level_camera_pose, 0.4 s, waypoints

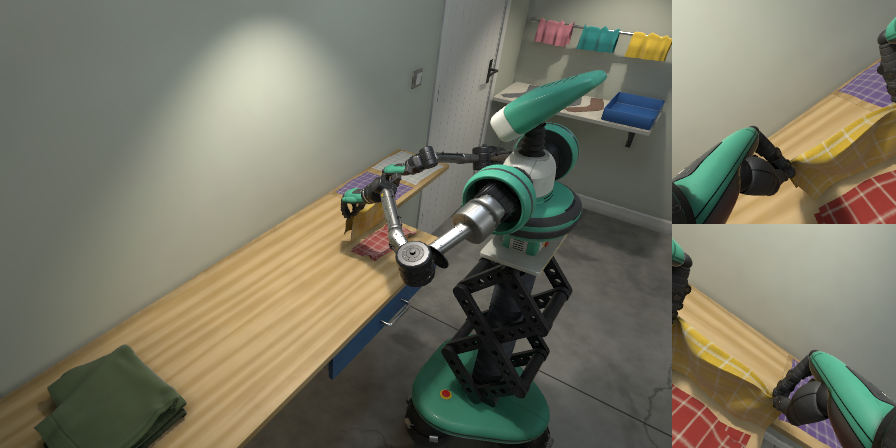R 200 916 1597, -20 98 5, -79 -19 58, 0, tips 16 38 124, 22 50 126, 8 50 125, -12 46 121, -28 49 110. L 72 916 1438, -9 98 19, 74 20 -64, 0, tips 12 -48 122, 21 -43 123, 4 -55 125, -13 -47 122, -27 -49 110. Base. Camera 1924, 1 56 83, 100 -1 0
R550729649480598505421481558000t500500500i500500500m500500500r500500500l500500500 L518729610491598519574520436000t500500500i500500500m500500500r500500500l500500500 B500500500

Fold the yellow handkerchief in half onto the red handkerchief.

Rt505538479i496477488m497489494r499501500 Lt508467479i497517491m501511495r500499500
